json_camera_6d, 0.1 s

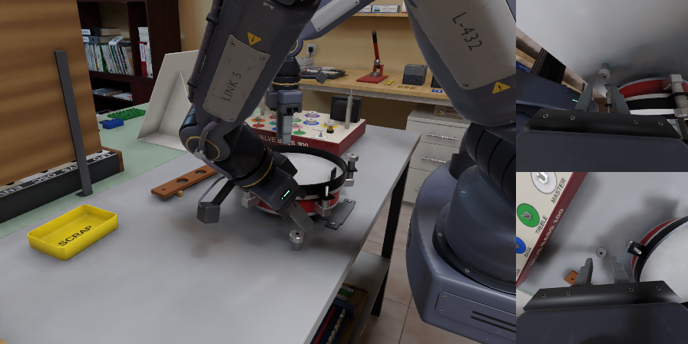R 64 -88 905, -1 92 40, 26 39 -88, 34. L 62 71 587, 53 58 62, -53 -35 77, 34. Base. Camera 369, 1 -91 -40
{"right": {"position": [0.064, -0.088, 0.905], "rotation": [0.966, -0.097, 0.238, 0.258, 0.389, -0.885], "gripper": 0.034}, "left": {"position": [0.062, 0.071, 0.587], "rotation": [-0.666, 0.736, -0.121, -0.528, -0.351, 0.773], "gripper": 0.034}, "base": [0.000, 0.000, 0.000]}

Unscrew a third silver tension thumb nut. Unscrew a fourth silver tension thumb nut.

{"right": {"position": [0.072, -0.113, 0.882], "rotation": [0.978, 0.090, -0.189, -0.209, 0.389, -0.897], "gripper": 0.040}, "left": {"position": [0.061, 0.044, 0.575], "rotation": [-0.819, 0.573, 0.019, -0.257, -0.395, 0.882], "gripper": 0.040}, "base": [0.000, 0.000, 0.000]}
